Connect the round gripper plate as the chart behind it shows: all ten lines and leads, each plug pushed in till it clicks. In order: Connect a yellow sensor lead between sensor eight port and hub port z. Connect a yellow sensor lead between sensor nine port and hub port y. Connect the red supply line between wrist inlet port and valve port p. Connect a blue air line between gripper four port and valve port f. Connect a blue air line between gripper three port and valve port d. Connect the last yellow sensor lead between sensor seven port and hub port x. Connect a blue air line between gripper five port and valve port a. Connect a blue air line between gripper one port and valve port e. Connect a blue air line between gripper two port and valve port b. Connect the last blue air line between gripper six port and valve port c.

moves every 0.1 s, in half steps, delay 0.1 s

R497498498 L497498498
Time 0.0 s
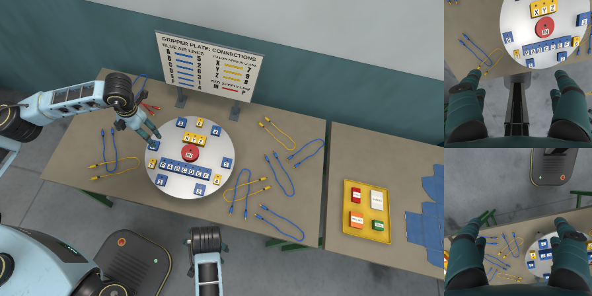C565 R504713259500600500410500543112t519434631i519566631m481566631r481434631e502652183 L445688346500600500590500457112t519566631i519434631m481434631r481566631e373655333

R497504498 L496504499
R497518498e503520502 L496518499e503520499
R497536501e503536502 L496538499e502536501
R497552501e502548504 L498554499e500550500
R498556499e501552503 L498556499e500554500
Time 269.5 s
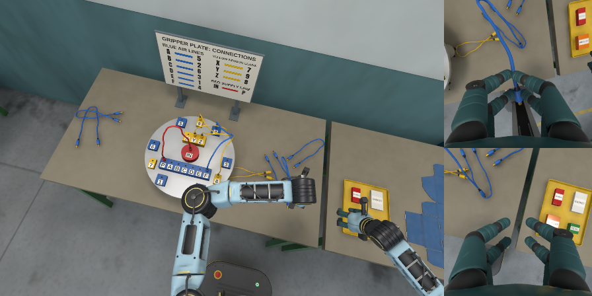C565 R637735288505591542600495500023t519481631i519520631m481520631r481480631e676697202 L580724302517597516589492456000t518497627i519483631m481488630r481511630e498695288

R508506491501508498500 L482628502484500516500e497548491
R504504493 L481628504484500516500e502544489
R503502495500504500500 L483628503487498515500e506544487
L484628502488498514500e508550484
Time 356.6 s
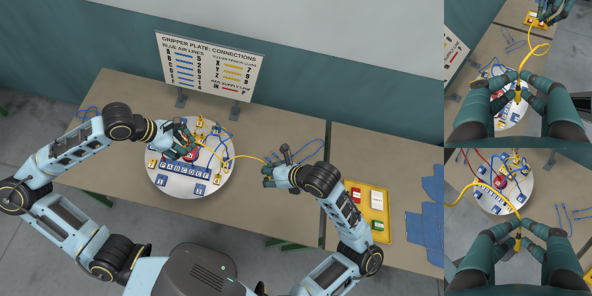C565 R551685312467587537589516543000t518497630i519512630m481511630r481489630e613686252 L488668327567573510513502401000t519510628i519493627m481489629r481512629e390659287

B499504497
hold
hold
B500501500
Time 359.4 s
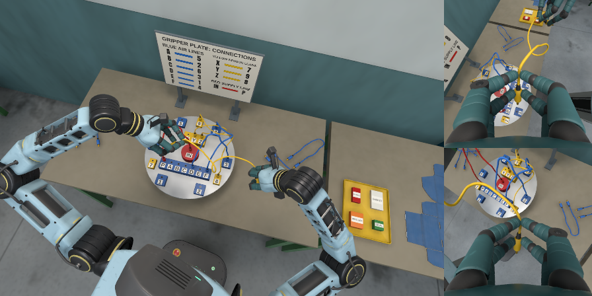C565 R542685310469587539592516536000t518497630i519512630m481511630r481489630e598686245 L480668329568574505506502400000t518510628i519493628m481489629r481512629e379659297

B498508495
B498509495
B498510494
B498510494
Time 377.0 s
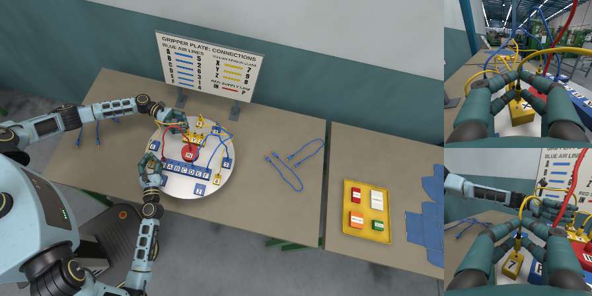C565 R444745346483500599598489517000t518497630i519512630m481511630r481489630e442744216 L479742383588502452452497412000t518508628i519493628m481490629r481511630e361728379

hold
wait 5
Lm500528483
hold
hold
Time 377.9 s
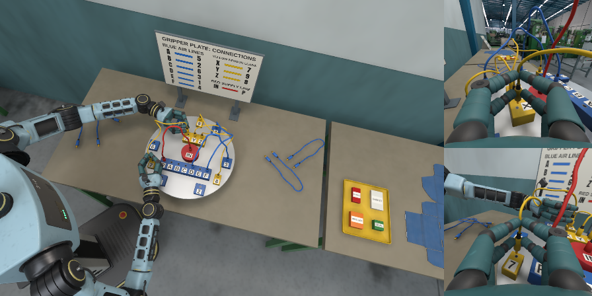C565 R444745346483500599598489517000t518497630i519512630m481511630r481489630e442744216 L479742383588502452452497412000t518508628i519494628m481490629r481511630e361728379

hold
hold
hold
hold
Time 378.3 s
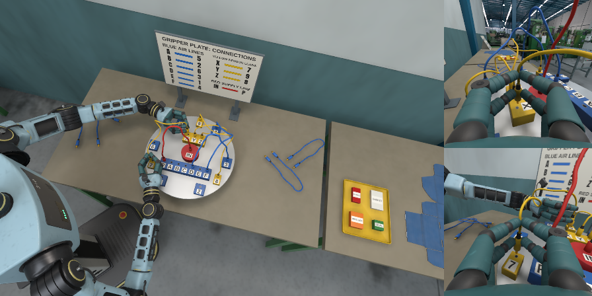C565 R444745346483500599598489517000t518497630i519512630m481511630r481489630e442744216 L479742383588502452452497412000t518508628i519494628m481490629r481511630e361728379

hold
R499508497502500501500 L498506499505500503500
R499516497 L496516499509500508500
R500518500 L499518497
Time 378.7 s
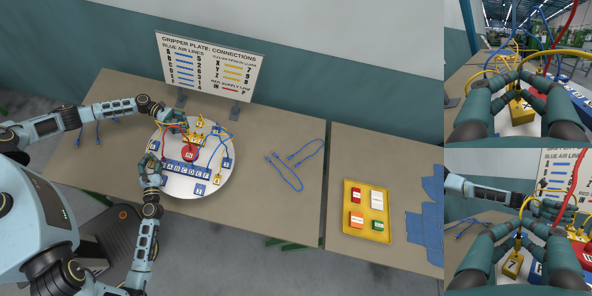C565 R444745346483500598598489517000t518497630i519512630m481511630r481489630e440745216 L479743383588503452452498412000t518508628i519494628m481490629r481511630e361727380

R498514506 L502514494i500524485m500528484
R498510506 L506510495502500501500t500483491i500525484r500476485
R498508506 L506508495
L503506495
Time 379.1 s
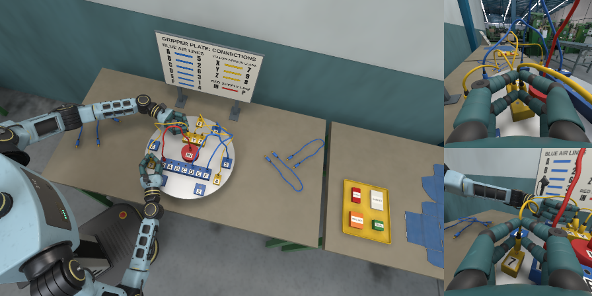C565 R444748347483499599598489517000t518497630i519512630m481511630r481489630e438746218 L479745382587507452452499412000t518508628i519494628m481495627r481505628e362727379

R497504501 L501504496
R498508499 L498506499
R498512499 L497510501
hold
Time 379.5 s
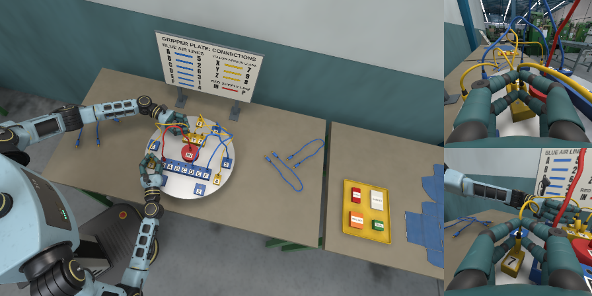C565 R444749347483499599598489517000t518497630i519512630m481511630r481489630e437747218 L480747382588507452452499412000t519508628i519494628m481495627r481505628e362728379

hold
hold
L498500499
hold
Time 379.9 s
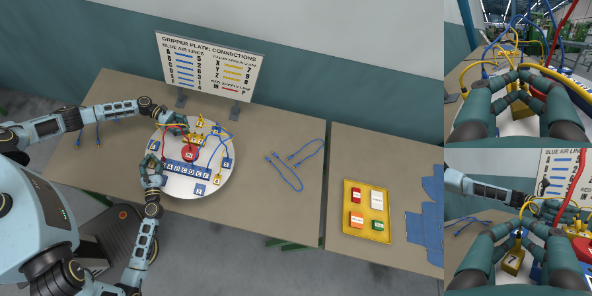C565 R444749347483499598598489517000t518497630i519512630m481511630r481489630e437747218 L480748382587507452452499412000t518508628i519494628m481495627r481505628e363728378

hold
hold
Lt500484493m500488504r500510503
hold
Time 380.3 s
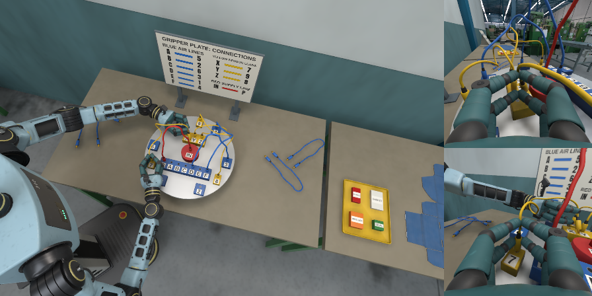C565 R444749347483499598598489517000t518497630i519512630m481511630r481489630e437747218 L480748382588507452452499412000t519508628i519494628m481495628r481506628e363728378

hold
Lm500492502r500509502
Lr500508501
hold
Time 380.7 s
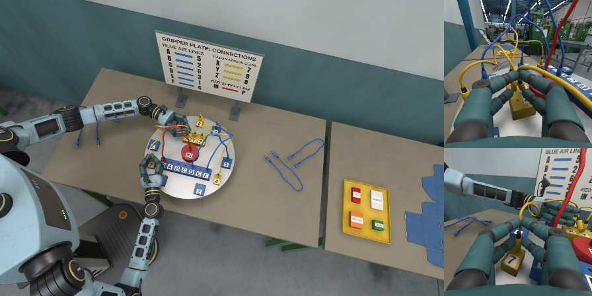C565 R444749347483499598598489517000t518497630i519512630m481511630r481489630e437747218 L480748382588507452452499412000t519507629i519495628m481483631r481517631e363728378

hold
hold
hold
L498496499
L497492501499500497500
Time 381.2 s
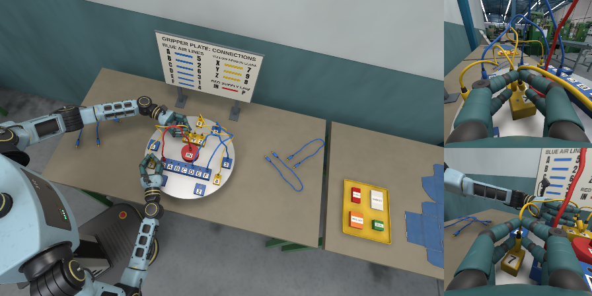C565 R444749347483499598598489517000t518497630i519512630m481511630r481489630e437747218 L480748382588507452452499412000t519507629i519495628m481483631r481521631e363728379

L497486501498500496500
L497482501496500495500
L497482501496500495500
L497482501499500494500
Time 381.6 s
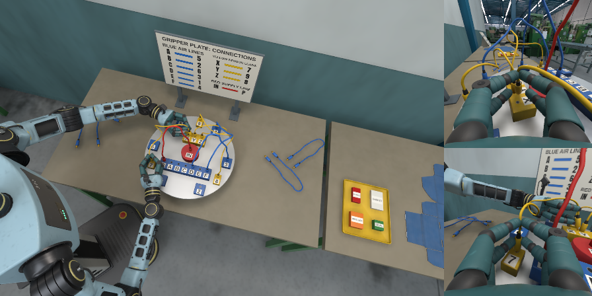C565 R444749347483499598598489517000t518498630i519512630m481511630r481489630e437747218 L479745382588505452452499412000t519507629i519495628m481483631r481521631e362728379

L497486501499500494500
L497488501
hold
hold
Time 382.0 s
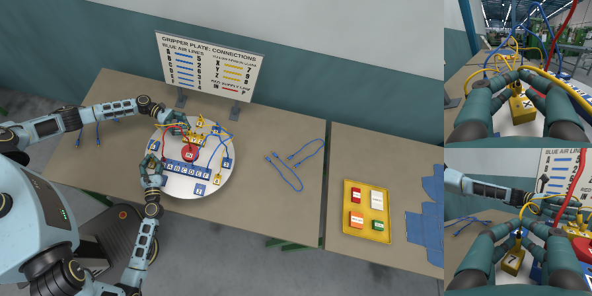C565 R444749347483499598598489517000t518498630i519512630m481511630r481489630e437747218 L479743383588502452452499412000t519507629i519495628m481483631r481521631e362728379

hold
L497498501503500507500
L496498502507500512500
L493496503513500521500
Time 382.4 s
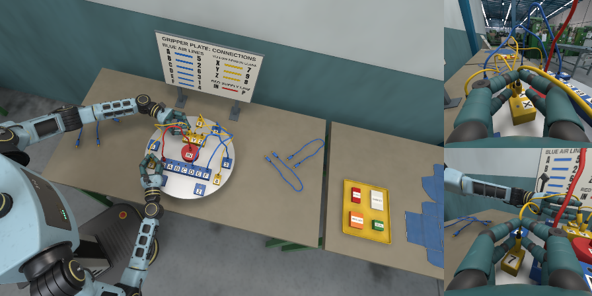C565 R444749347483499598598489517000t518498630i519512630m481511630r481489630e437747218 L479743383588505452452499412000t519507629i519495628m481483631r481521631e361727380

L492496504515502527500
L493498503516502530500
L493498503517500528500
L493500503514500522500
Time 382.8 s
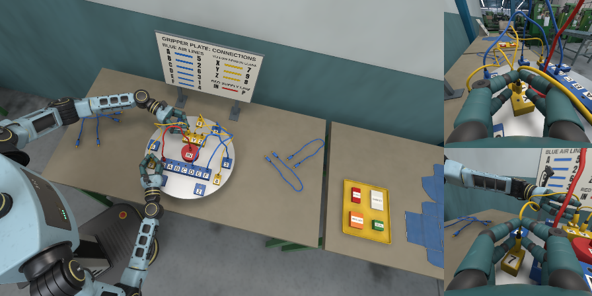C565 R444749347483499598598489517000t518498630i519512630m481511630r481489630e437747218 L478743383585524453452499412000t519507629i519495628m481482631r481521631e359721385

L495500504510500517500
hold
hold
hold
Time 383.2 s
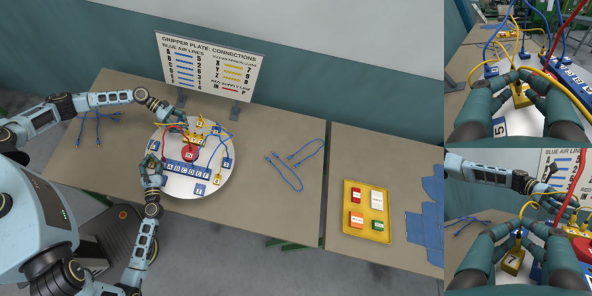C565 R444749347483499598598489517000t518498630i519512630m481511630r481489630e437747218 L477743384583532454452500412000t519507629i519495628m481483631r481521631e359718387

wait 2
L498502499
L499504497
L499506497
L499506497
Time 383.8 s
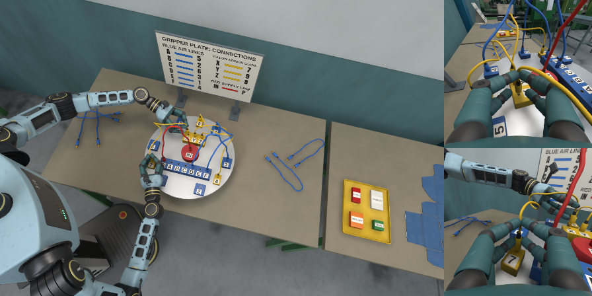C565 R444749347483499598598489517000t518498630i519512630m481511630r481489630e437747218 L477744384583532454452500412000t519507629i519495628m481483631r481521631e359718387

L498508499
L498508499
L498510499
L498510499
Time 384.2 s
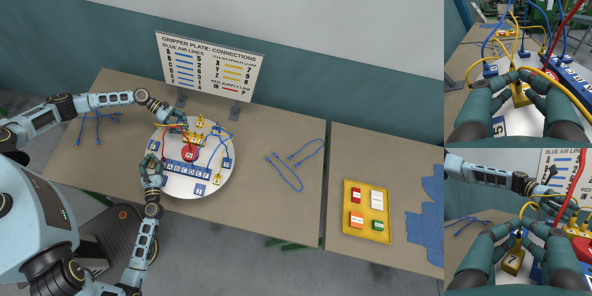C565 R444749347483499598598489517000t518498630i519512630m481511630r481489630e437747218 L477746384583532454452500412000t519507629i519495628m481482631r481521631e359719386

L498510499
L498510499
hold
hold
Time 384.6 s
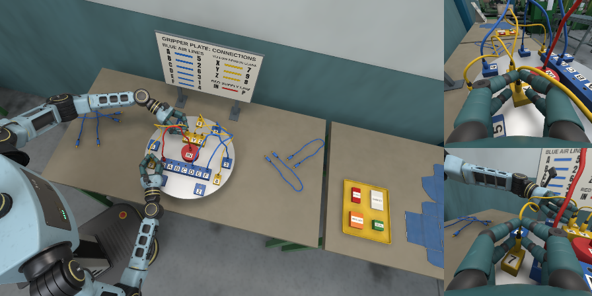C565 R444749347483499598598489517000t518498630i519512630m481512630r481489630e437747218 L477747384583532454452500412000t519507629i519495628m481483631r481521631e359719386

hold
L501504498497500493500
L505504496491500484500
L506506495487500477500e509530477
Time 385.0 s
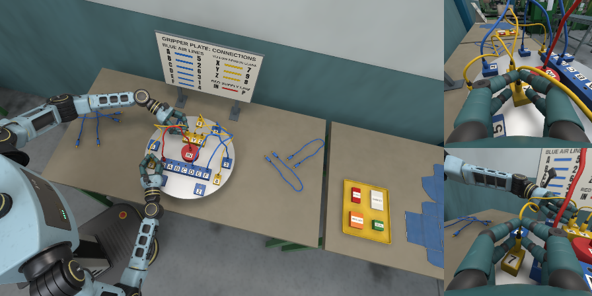C565 R444749347483499598598489517000t518498630i519512630m481511630r481489630e437747218 L477747384584530454452500412000t519507629i519495628m481482631r481521631e359721385

L507506493485498473500
L506506495485498473500
L504506493486498474500
L503504495489500478500
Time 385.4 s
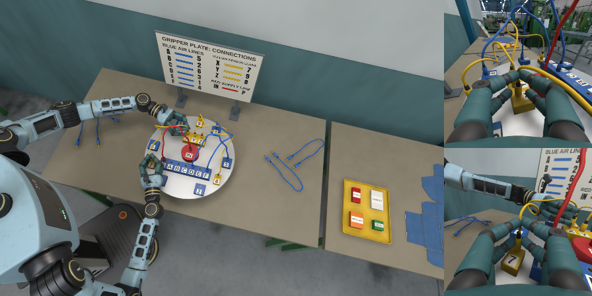C565 R444749347483499598598489517000t518498630i519512630m481511630r481489630e437747218 L479747383587512452452500412000t519507629i519495628m481482631r481521631e362727380

L503504495492500483500
hold
L499502497498498496500
hold
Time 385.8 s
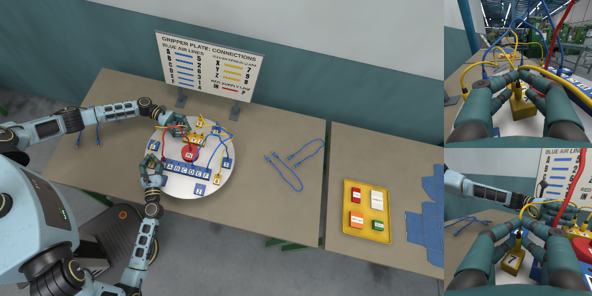C565 R444749347483499598598489517000t518498630i519512630m481511630r481489630e437747218 L479748382588502452452500412000t519507629i519495628m481482631r481521631e363729377

L498500499
hold
Lt500505502i500504499m500505500r500494500
Li500493503
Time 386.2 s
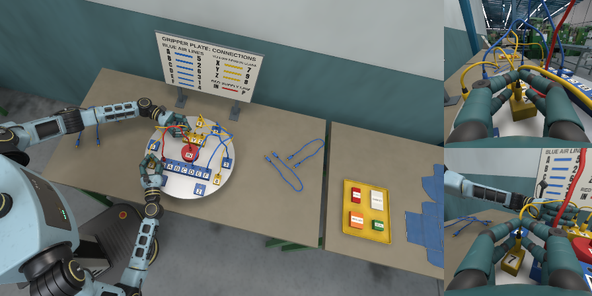C565 R444749347483499598598489517000t518498630i519512630m481511630r481489630e437747218 L479748382588502453453500412000t519508629i519495628m481483631r481520631e363730377

Lm500505500
Li500493503m500505500r500494500
Lm500505500r500494500
Lm500501500r500499500
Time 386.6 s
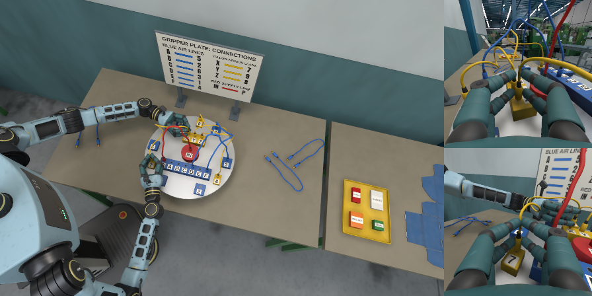C565 R444749347483499598598489517000t518498630i519512630m481511630r481489630e437747218 L479748382588502453453500412007t519512631i519489631m481488632r481514632e363730377

Lt500492497i500512495m500513494r500487494
Lt500484493i500524487m500525486r500475486
Lt500479488i500532479m500534478r500466478
Li500528481r500467479
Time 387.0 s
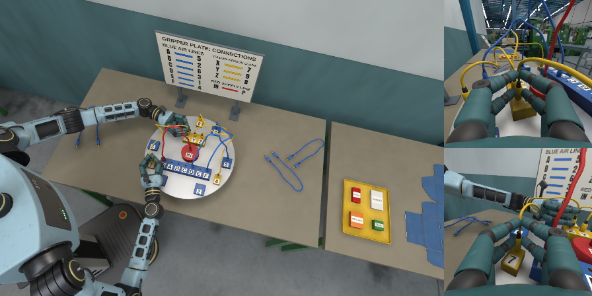C565 R444749347483499598598489517000t518498630i519512630m481511630r481489630e437747218 L479748382588502453453500412000t519508629i519494629m481489631r481512631e363730377

hold
Lt500482490i500527482r500468480
hold
Lm500532479
Lt500488494i500519489m500524486r500475487
Lt500500499i500503498m500508496r500491496
Lt500508502i500491502m500495500r500503500
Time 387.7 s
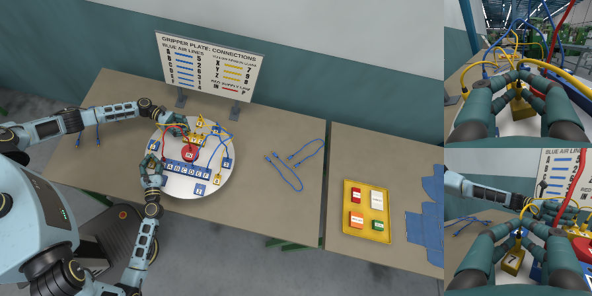C565 R444749347483499598598489517000t518498630i519512630m481511630r481489630e437747218 L479748382588502453453500412000t519508629i519494629m481489631r481512631e363730377

Lt500509502i500489502m500494500r500505500
Lt500509502i500487502m500494500
Lt500504500i500493501r500504500
Lt500501500i500498500m500498500r500501500
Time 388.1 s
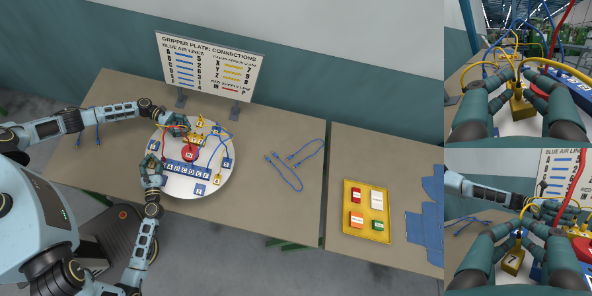C565 R444749347483499598598489517000t518498630i519512630m481511630r481489630e437747218 L479748382588502453453500412019t519517631i519482631m481483631r481517631e363730377

Li500501500
L501498498m500501500
L501496498
L502496497
L502496497
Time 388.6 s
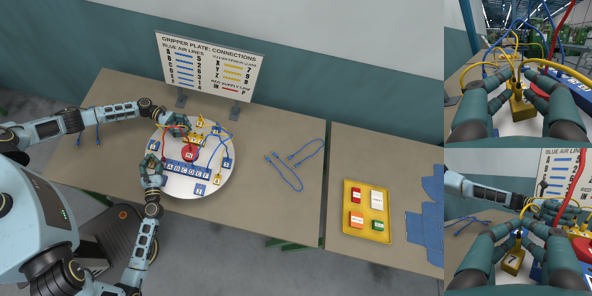C565 R444749347483499598598489517000t518498630i519512630m481511630r481489630e437747218 L480747382588502453453500412018t519517631i519483631m481483631r481517631e363729377

hold
hold
hold
Lt500495500i500504500m500504500r500496500
hold
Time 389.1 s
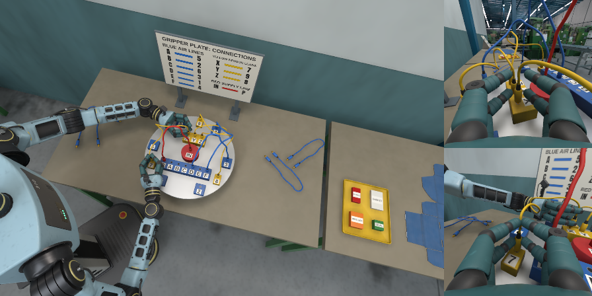C565 R444749347483499598598489517000t518498630i519512630m481511630r481489630e437747218 L480747382588502453453500412014t519515631i519485631m481485631r481516631e364729377

Lt500495500i500504500m500504500r500496500
Lt500495500i500504500m500504500r500496500
Lt500495500i500504500m500499500r500501500
Lt500495500i500504500m500499500
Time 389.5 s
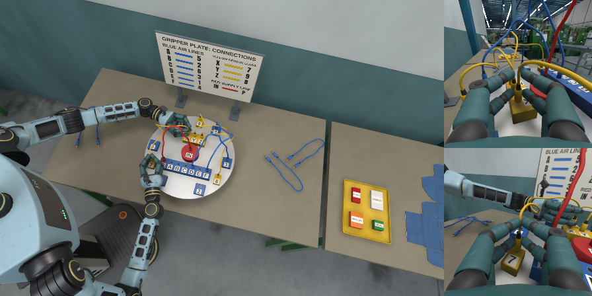C565 R444749347483499598598489517000t518498630i519512630m481511630r481489630e437747218 L480747382588502453453500412005t519510631i519489631m481487631r481514631e363729377

Lt500495500i500504500
Lt500495500i500505500
Lt500494500
Lt500493499i500506499
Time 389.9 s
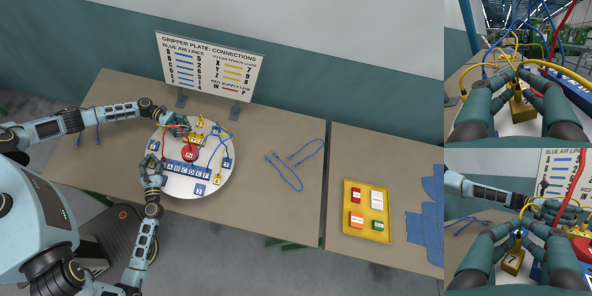C565 R444749347483499598598489517000t518498630i519512630m481511630r481489630e437747218 L480747382588502453453500412001t519507632i519490632m481485631r481516631e364729377

Lt500493497i500508497m500507498r500494498
Lt500485492i500523489m500520491r500480492
Lt500477486i500534479m500531483r500470484
Lt500474483i500537475m500534479r500468481
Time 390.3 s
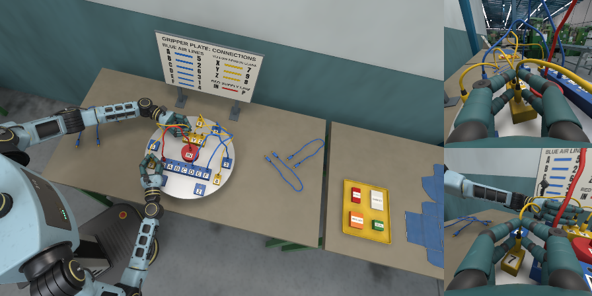C565 R444749347483499598598489517000t518498630i519512630m481511630r481489630e437747218 L480747382588502453453500412000t518506633i519490632m481488631r481512630e364729377

hold
hold
R498508499 L497504501
R498514499 L496510502t500474484
R500518500 L496514502
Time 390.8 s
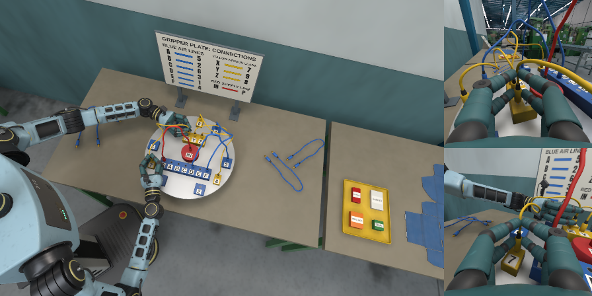C565 R444750347483499598598489517000t518498630i519512630m481512630r481489630e436747219 L480747382588502453453500412000t518506632i519491632m481488631r481512630e364729377

R500520500 L496518502
hold
R499512502
hold
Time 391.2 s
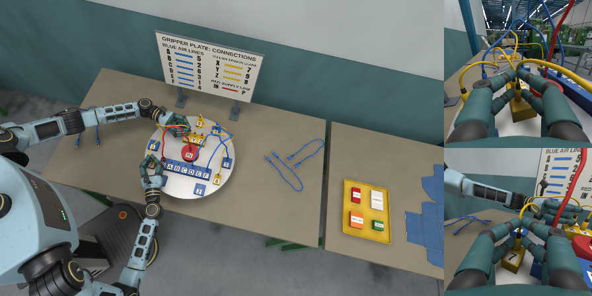C565 R444751347483499598598489517000t518498630i519512630m481512630r481489630e435748219 L480748382588501453453501412000t518506632i519491632m481488631r481512630e365730376

hold
hold
R499510502t500520487 Lt500475484i500535476m500532480r500470481
R499508502t500512492i500476487m500477488r500522488 L497504501t500482489i500527484m500525487r500477488
R499506502t500498498i500491496m500492496r500507497 L497502501t500498496i500508495m500509496r500492497
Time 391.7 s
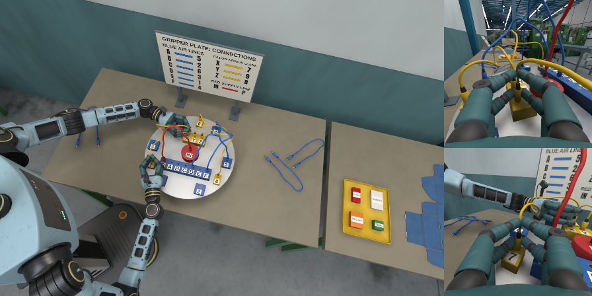C565 R444751347483499598598489517000t518498630i519512630m481512630r481489630e435748219 L480749382588501453453500412000t518507632i519491632m481488631r481512630e365730376

R499504502t500487501i500503500m500504501r500496501 L499500502t500509499i500494499m500497500r500504501
R499502502t500486501i500505501m500505501r500494501 Lt500510499i500492500m500495500r500505501
Rt500486502i500507502m500505502r500494502 L496498502t500510500i500490500m500495500r500505500
R500496493t500495501i500506502m500504501 L487496505t500505500i500494500r500504500
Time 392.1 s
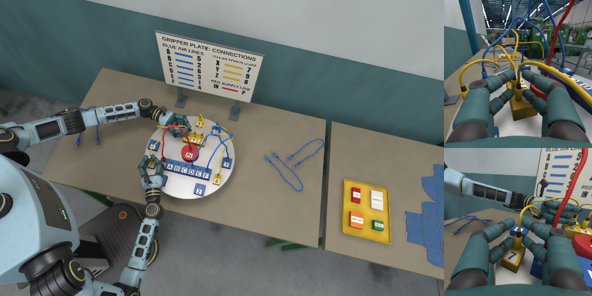C565 R444752348483499599598489517015t518484631i519515631m481516631r481484631e435748219 L480749382588502453453500412015t519516631i519485631m481484631r481517631e364730376

R501494481i500502500m500501500r500499500 L474494509t500501500i500498500m500499500r500502500
R502494465 L462494520t500499500r500500501
R505492453t500501500r500501500 L452492535r500499500
R509486436i500499500e495482443 L437490564
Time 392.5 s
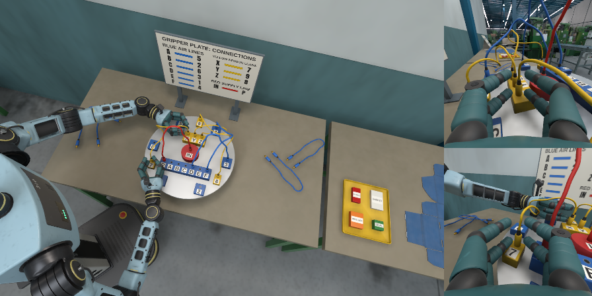C565 R444751343483500599598489517018t518483631i519517631m481517631r481483631e435747214 L474748386588502453453500412018t519517631i519483631m481483631r481518631e359730378

R513478424e497474433 L423484585500502500500
R512462421e502466429 L413472593502506501500r500499500
R511450427e506460434 L407464584507514504500
R505450446500496500500 L404470556518530510500
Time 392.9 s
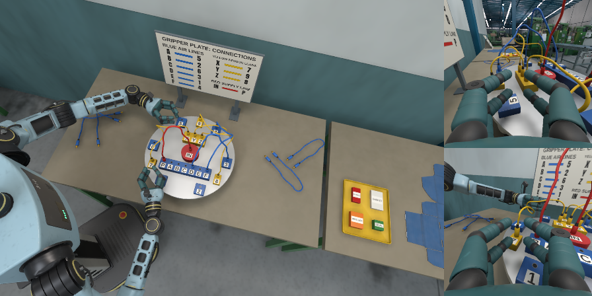C565 R447745329483500599598489517017t518483631i519517631m481517631r481483631e435741202 L460744401587504450450501413018t519517631i519483631m481483631r481517631e352726384

R502460465498494499500 L404480527528546516500
R499470480497492498500 L407492502537556520500
R497478486496490499500 L410500490541560521500
R495484489494490498500 L413504482544562518500
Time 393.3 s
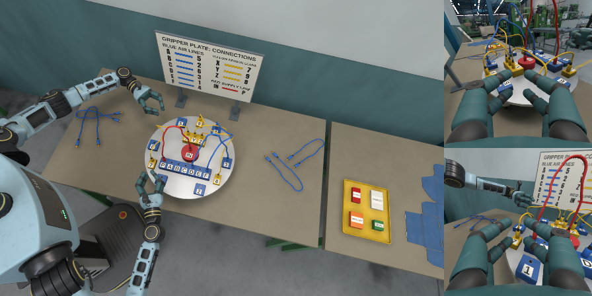C565 R447739325479502598597489521017t518483631i519517631m481517631r481483631e440735197 L444743404568523430427510432018t519517631i519483631m481483631r481517631e352717390

R493486493494488498500 L414506480544562513500
R492486494492488497500 L417508480545562509500
R491486496491486496500 L418510483545562504500
R491488496489484495500 L424512484544562499500
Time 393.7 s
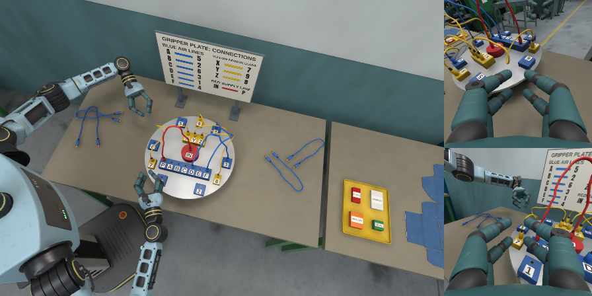C565 R446737324472507596595489529017t518483631i519517631m481517631r481483631e445731196 L428745401539547421408519466018t519517631i519483631m481483631r481517631e351711392

R489490498489482495500 L426514488544560496500
R487488498486480495500 L432516493543560493500e480476511
R486490500485478494500 L436518498543560490500
R484488502486476493500 L442520504541560487500
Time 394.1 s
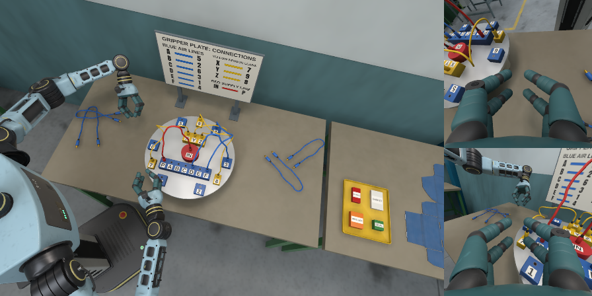C565 R443735324461516591591489541017t518483631i519517631m481517631r481483631e452727198 L416748400514567427404527506018t519517631i519483631m481483631r481517631e347707394

R484490502486476493500 L446520509539560485500
R484490502484478492500 L448520513536562486500
R484488502485480490500 L448516516535562485500
R484488502487482491500 L450514517532564485500
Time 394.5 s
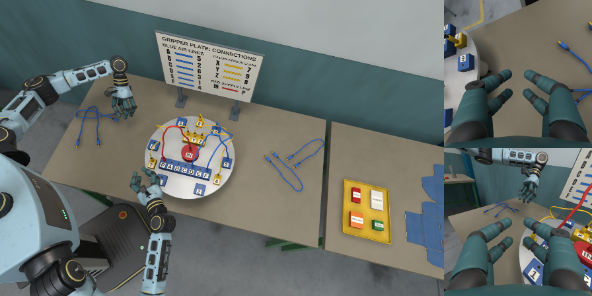C565 R441734324451526583584489554017t518483631i519517631m481517631r481483631e458725203 L406752402496581442417530547018t519517631i519483631m481483631r481517631e342705395

R484488502488484492500 L450512517531564487500
R484488502488486492500 L449508518531566487500
R484488502490486493500 L449506518529566486500
R486488503490488493500 L449506521527568485500
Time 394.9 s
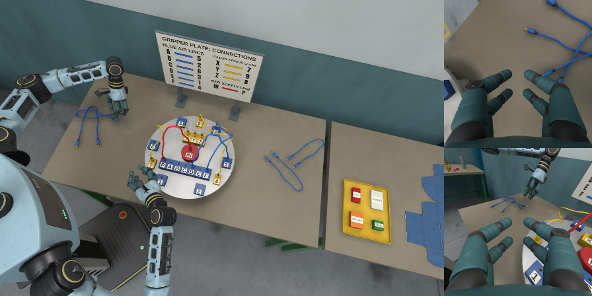C565 R438732325445534576578489562017t518483631i519517631m481517631r481483631e461724207 L397755406485591462445524580018t519517631i519483631m481483631r481517631e335703396

R487488501490488493500 L449506521527568482500
R487488501490490493500 L449506521527570482500
R487486501488490492500 L451504522525570478500
R484484502488490492500 L450508524521572476500
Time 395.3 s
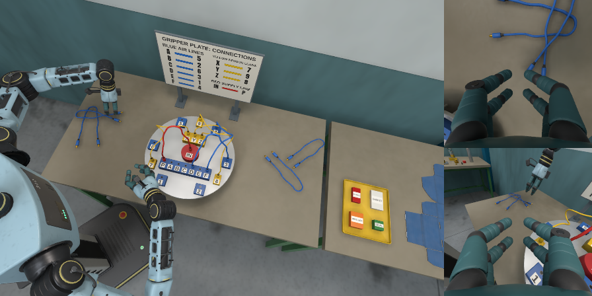C565 R436730325441541570573490567017t518483631i519517631m481517631r481483631e464723212 L388756411485598485486513598018t519517631i519483631m481483631r481517631e324699395

R482482502485488490500 L452514525520570475500
R472472505480484484500 L455534523515564474500
R463462509472478476500 L462552520510556478500
R456456511469474471500 L477568513506536485500
